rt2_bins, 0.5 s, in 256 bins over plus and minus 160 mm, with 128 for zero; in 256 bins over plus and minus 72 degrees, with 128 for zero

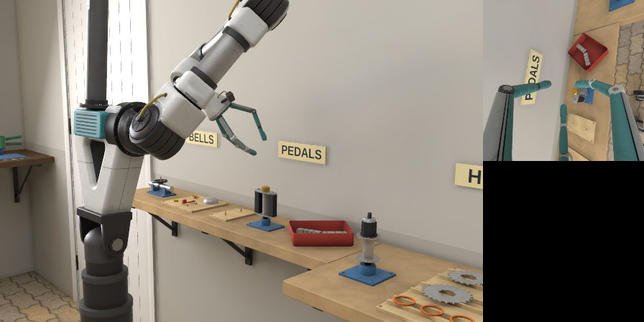R 446 -132 259, 58 -37 -72, -62 37 -69, 60, tips 0 -36 199, 31 18 200, -32 18 199. Camera -689 -1216 469, 70 70 -16, 71 -71 0

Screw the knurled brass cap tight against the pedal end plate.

0 128 127 128 128 129 129 168 128 128 128 128 128 128 128 128 128
